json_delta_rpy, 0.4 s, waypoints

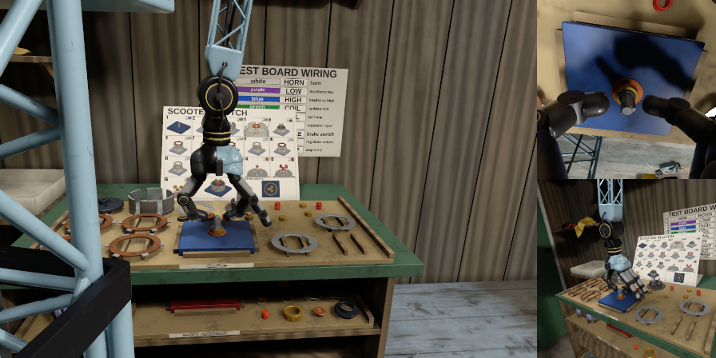R 532 -63 61, 0 0 -100, 37 -93 0, 34, tips 0 -31 158, 30 113 167, 0 27 160, -30 111 167. Camera -282 -303 405, 95 15 -28, 16 -99 4

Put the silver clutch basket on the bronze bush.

{"arm": {"position": {"x": 23.4, "y": 39.7, "z": 16.1}, "rotation": {"roll": -0.1, "pitch": 0.0, "yaw": 4.6}, "grip": 0.44, "thumb": {"thumb_x": 0.0, "thumb_y": -17.7, "thumb_z": 17.8}, "index": {"index_x": 0.0, "index_y": 11.0, "index_z": -9.0}, "middle": {"middle_x": 0.0, "middle_y": 17.5, "middle_z": 16.5}, "ring": {"ring_x": 0.0, "ring_y": 13.5, "ring_z": -9.8}}}
